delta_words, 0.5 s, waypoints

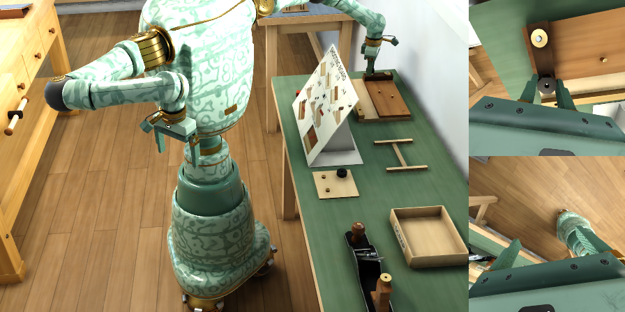R -189 859 1177, -1 100 1, -81 -1 58, 110. L 527 1085 2044, 0 100 0, -37 0 -93, 34. Base. Camera 1157, -3 59 80, 100 4 0

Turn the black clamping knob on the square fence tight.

R right 0 L up 1 cw 60 close 10 B500500500
